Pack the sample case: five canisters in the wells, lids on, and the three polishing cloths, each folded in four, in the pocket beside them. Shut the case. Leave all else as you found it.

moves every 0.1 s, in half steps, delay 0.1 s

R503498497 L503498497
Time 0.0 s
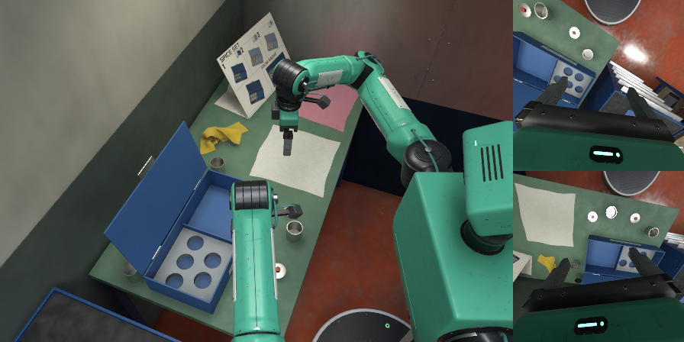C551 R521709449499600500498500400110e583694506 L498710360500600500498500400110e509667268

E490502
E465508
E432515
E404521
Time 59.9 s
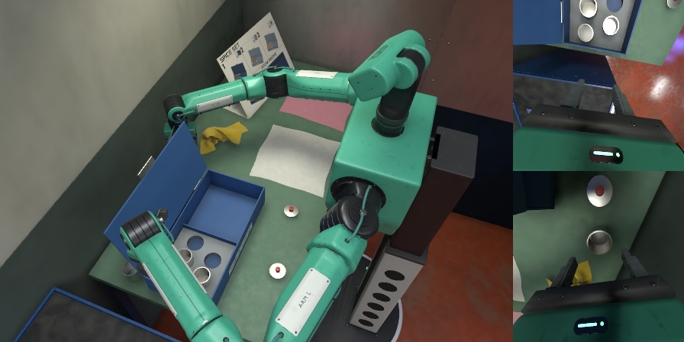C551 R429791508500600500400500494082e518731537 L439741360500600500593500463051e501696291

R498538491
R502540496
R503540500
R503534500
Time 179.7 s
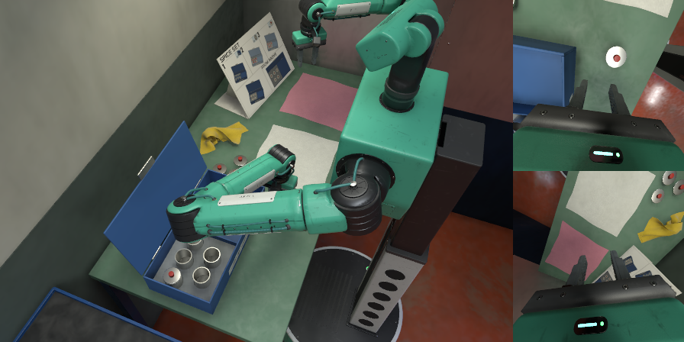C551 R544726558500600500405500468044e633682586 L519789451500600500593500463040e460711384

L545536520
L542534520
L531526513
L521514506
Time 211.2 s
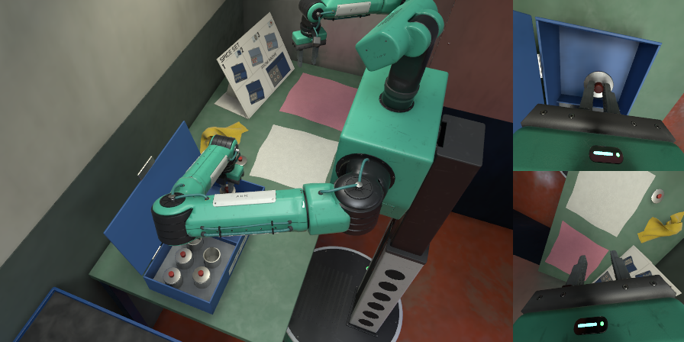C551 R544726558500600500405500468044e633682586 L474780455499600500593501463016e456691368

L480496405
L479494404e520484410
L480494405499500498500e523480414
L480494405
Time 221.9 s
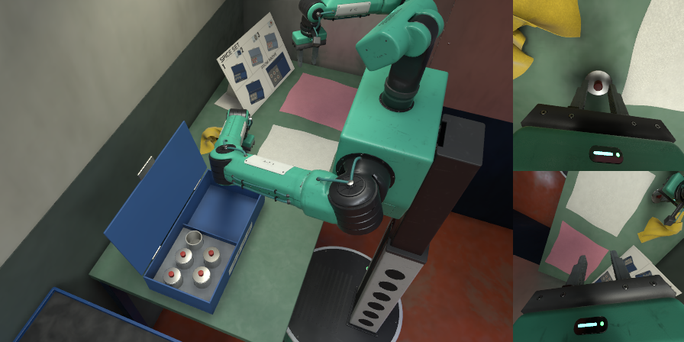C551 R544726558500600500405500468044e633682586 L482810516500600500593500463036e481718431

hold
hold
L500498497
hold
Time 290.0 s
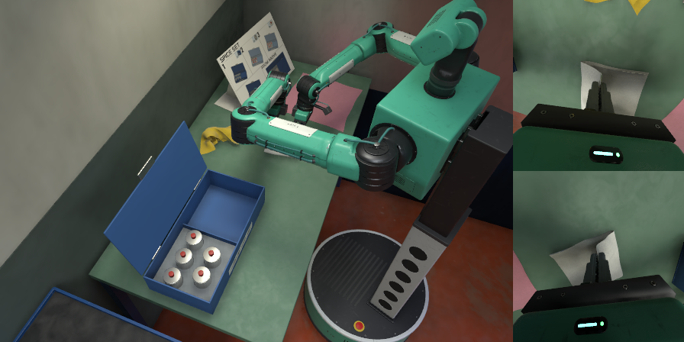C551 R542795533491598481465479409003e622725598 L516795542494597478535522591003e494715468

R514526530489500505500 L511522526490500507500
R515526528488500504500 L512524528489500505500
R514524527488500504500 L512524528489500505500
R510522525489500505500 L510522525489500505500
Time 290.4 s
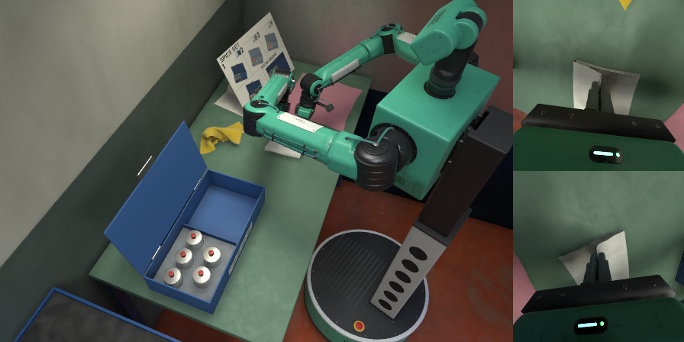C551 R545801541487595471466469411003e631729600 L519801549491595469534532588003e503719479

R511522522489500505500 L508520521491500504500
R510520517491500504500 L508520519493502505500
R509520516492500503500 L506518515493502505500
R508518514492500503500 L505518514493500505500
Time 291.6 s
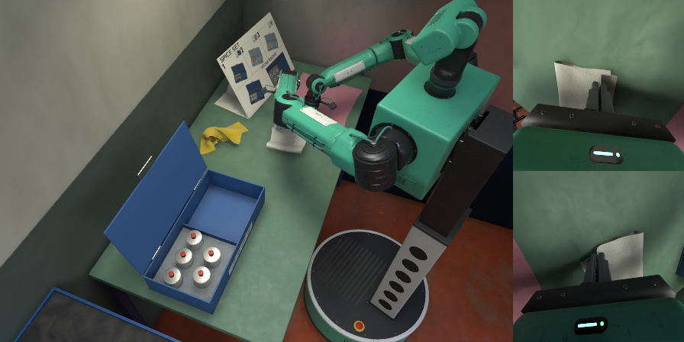C551 R548812551481588457468453418003e645736601 L522811559485588456532547582003e527728496

hold
hold
R502498496502500499519 L499496496500500500519
hold
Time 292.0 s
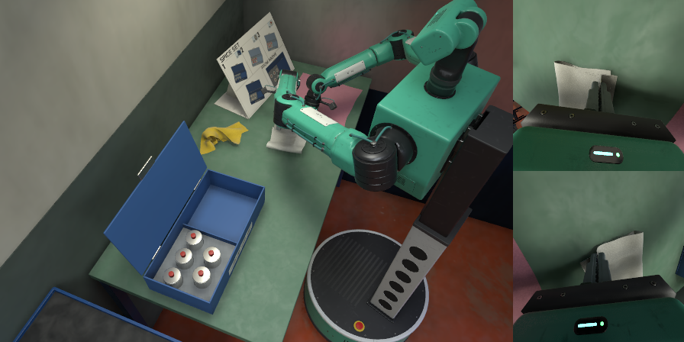C551 R548812551481588457468453418003e645736601 L522811559485588456532547582003e527728496

L500498497
hold
hold
R499496498
L500496497
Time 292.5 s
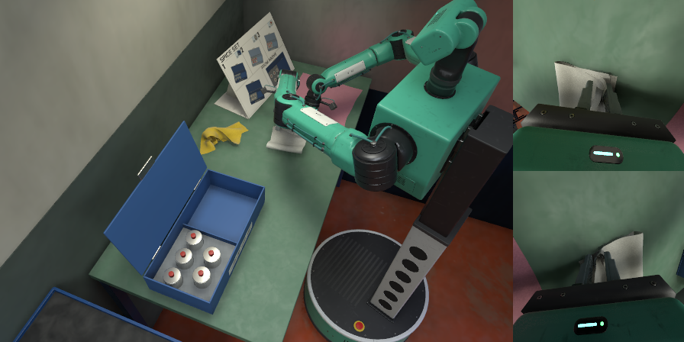C551 R549812551481589457468453417022e645736601 L522811559485588456532547582022e528728497

hold
hold
R502498499 L503496498
R503498500503500498500 L503496500504500499500
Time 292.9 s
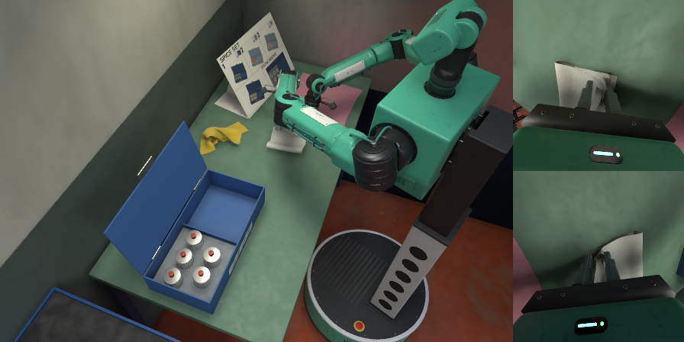C551 R549812551481589457468453417022e645735601 L522811559485588456532547582022e528728497

R503498505512500496500 L503498505514500495500
R504498509521500492500 L503502508521500492500
R506500513526500489500 L504502509525500490500
R507500517526500489500 L508500514526500489500
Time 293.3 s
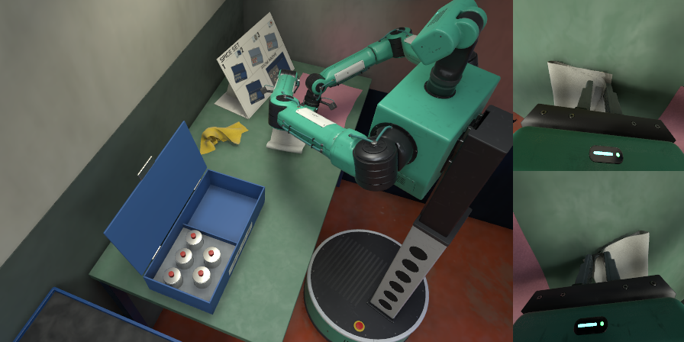C551 R549812553484592465467462414022e643733601 L523811561487592464533539586022e523727494

R511502519523500491500 L509500520525500490500
R511500522520500493500 L512500524520500493500
R513500525517500493500 L513500525517500493500
R511496526515500494500 L512498524515500494500
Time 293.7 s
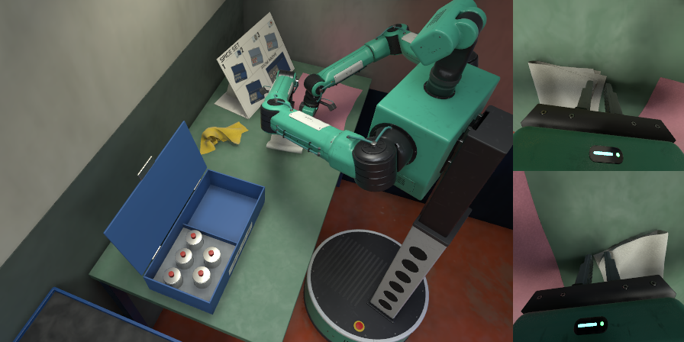C551 R551812557491598482464479409022e639730602 L524812566494598480535521591022e516726489

R509488523514500495500 L508488519514500495500
R509474516511500495500 L506472515512500496500
R505456507509498496500 L503454508509500496500
R501440502509498496500 L504440502509500496500
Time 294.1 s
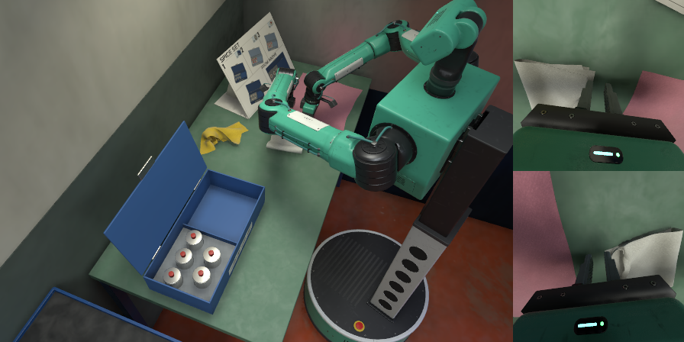C551 R553809563495600492464491407022e639727603 L527808571498600491536509593022e515726488

R500432500509500496500 L502432499509500496500
R500432500509500496500 L502432499509500496500
R502446499508500497500 L500446497508500497500
R500464497506500498500 L502462499
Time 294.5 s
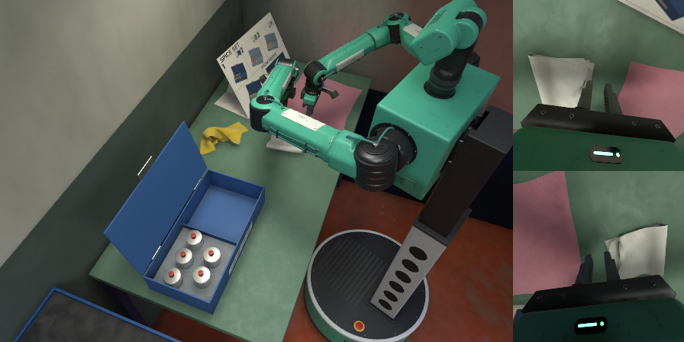C551 R553795564498600499464498407022e637720604 L527794571501600498536501593022e508719484

R500480497 L502478499502500499500
hold
hold
hold
hold
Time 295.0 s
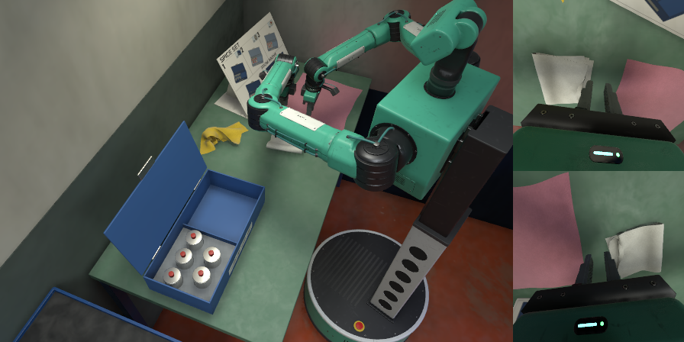C551 R553791564498600501464500407022e636717605 L527791572501600499536500593022e506716483

L499498496
R499498496 L498498494
hold
L499498496
hold
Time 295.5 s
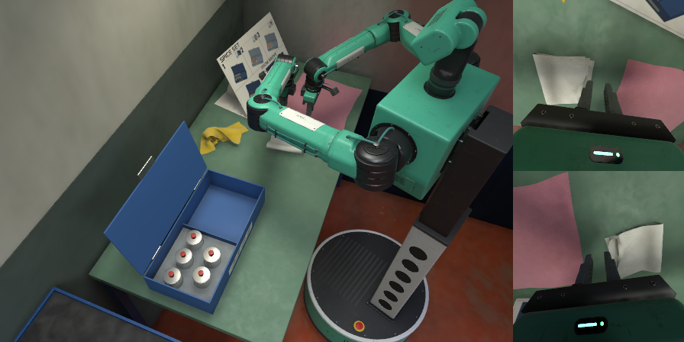C551 R553791563498600501464500407022e636717605 L527791571501600499536500593022e506716483

hold
R502496499500500500520 L500498490
R504494502 L500498483
R509492506 L496498471
R511492509 L494498460
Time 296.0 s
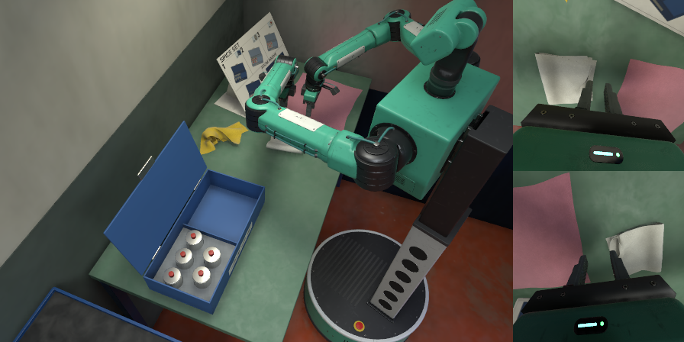C551 R554791564498600501464500407042e637717605 L527791570501600499536500593022e505716481

R515490514 L494498450
R517488517 L493498446501500502500
R522484521499500498500 L494498443
R525482524 L494498443500500500529
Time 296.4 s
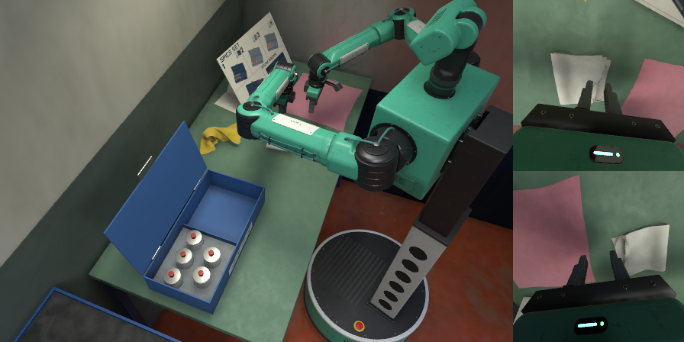C551 R557789568498600501464500407042e641715606 L525791559500600500536500593022e498715474

R527482528e530482508 L494500443
R529482531 L496502442
R528480529 L499506444
R526482526500500497500 L503510446
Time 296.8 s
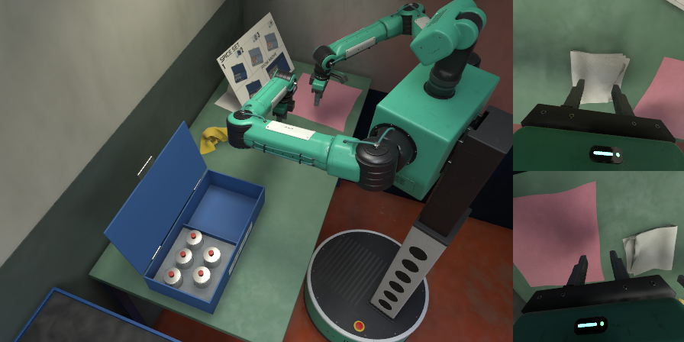C551 R562786574499600500464500407042e649712608 L524791548500600500536500593051e491715464

R523484523 L505516445e484500467
R519486521 L506518447
R516488516 L506514454
R513492511 L505514459
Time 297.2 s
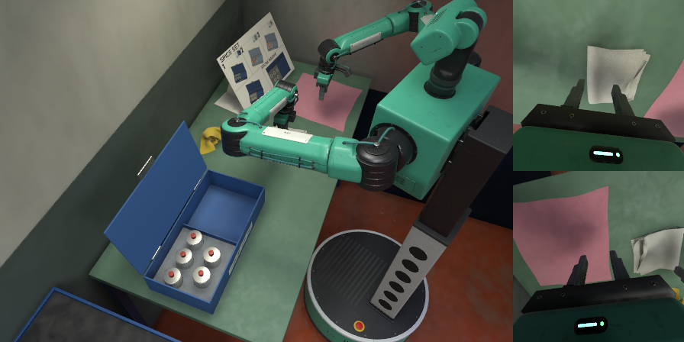C551 R568782580500600500464500407042e655709608 L525795536500600500536500593051e487715456

R509494509 L504510470
R506494505 L503506480
L503500490
hold
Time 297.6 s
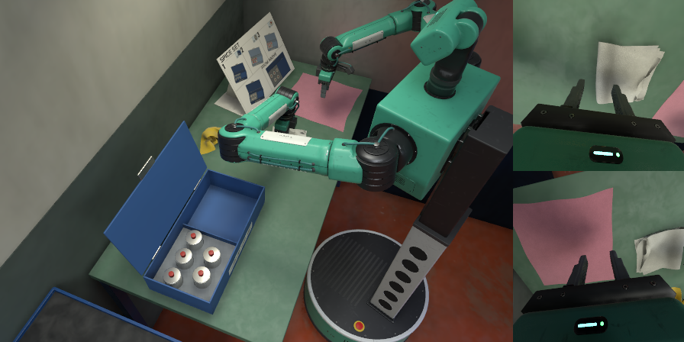C551 R570781582500600500464500407042e658709609 L526797531501600500536500593051e486716451

L500498497
L500498497501500502500
hold
hold
L501506502500496500495
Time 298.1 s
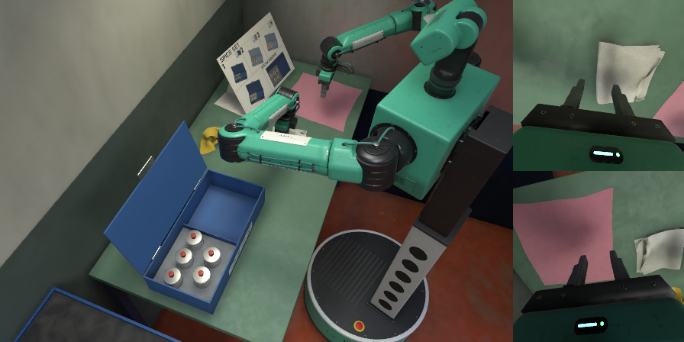C551 R570781582500600500464500407042e658709609 L526797530500600500536500593051e486716451

L502516503502494499500
L503528505506490498500
L503536508509488499500
L506536508508488497500
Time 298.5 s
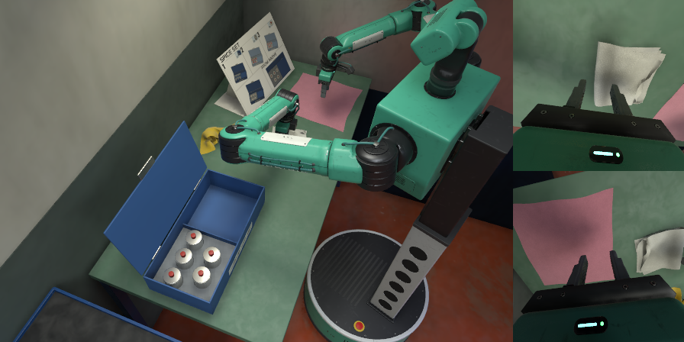C551 R570781582500600500464500407042e658709609 L526801532500600502532498595046e486719451

L505532507506490498500
L502526503504494499500
L501518502
L502514499
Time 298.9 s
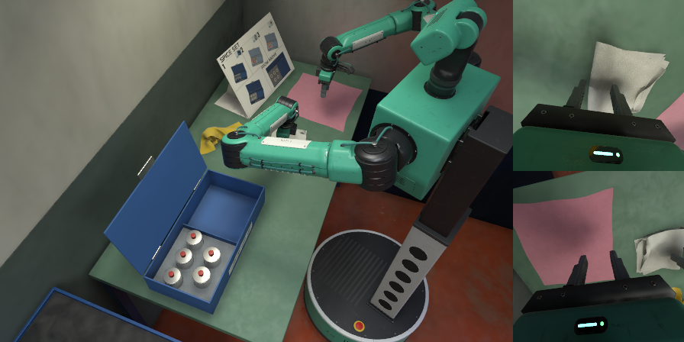C551 R570781582500600500464500407042e658709609 L527808534502600507525493597046e487724451

L500514497
L500514497500498500500
L500512497
L500512497
